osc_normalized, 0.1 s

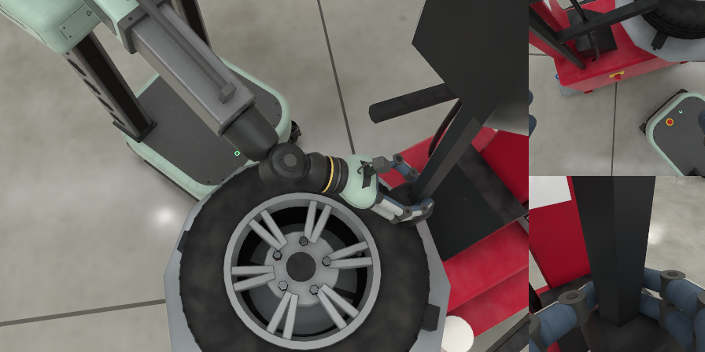R 774 -106 234, 75 53 -40, 58 -81 2, 25, tips 0 -20 145, 12 22 146, -12 22 146. L 506 205 521, 32 -25 -91, -70 -71 -5, 126, tips 0 75 145, 12 -74 147, -12 -74 147. Camera 780 -433 934, -31 26 -92, 78 61 -9

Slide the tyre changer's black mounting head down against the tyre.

[0.002, -0.001, 0.029, 0.000, 0.000, 0.000, 0.82, 0.000, -0.069, 0.028, 0.000, 0.057, 0.016, 0.000, 0.056, 0.016, 0.004, -0.001, -0.002, 0.000, 0.000, 0.000, -1.00, 0.000, 0.000, 0.000, 0.000, 0.000, 0.000, 0.000, 0.000, 0.000]
